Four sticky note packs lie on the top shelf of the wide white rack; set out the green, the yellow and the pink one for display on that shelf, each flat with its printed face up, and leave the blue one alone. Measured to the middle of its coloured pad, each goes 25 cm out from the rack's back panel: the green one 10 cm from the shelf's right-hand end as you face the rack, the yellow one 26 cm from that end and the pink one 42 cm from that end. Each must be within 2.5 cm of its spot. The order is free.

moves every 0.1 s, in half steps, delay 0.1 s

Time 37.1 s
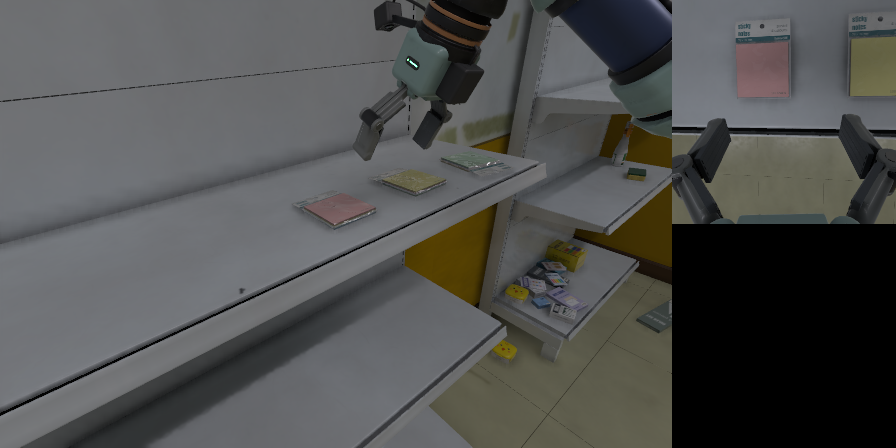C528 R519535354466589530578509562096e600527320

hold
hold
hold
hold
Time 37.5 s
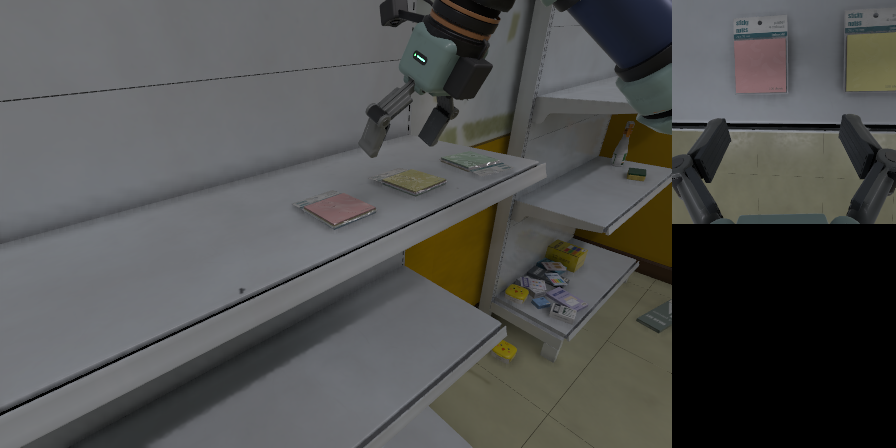C528 R520534353466589530578509561096e600526320

hold
hold
hold
hold
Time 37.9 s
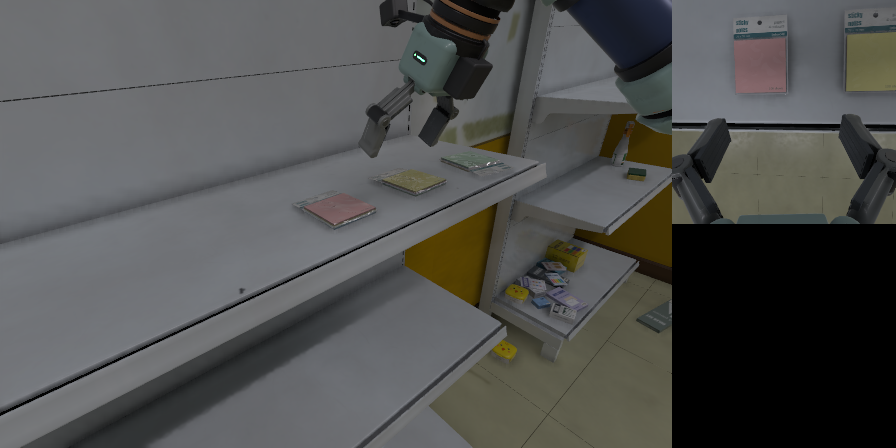C528 R520534353466589530578509561096e600527320

done
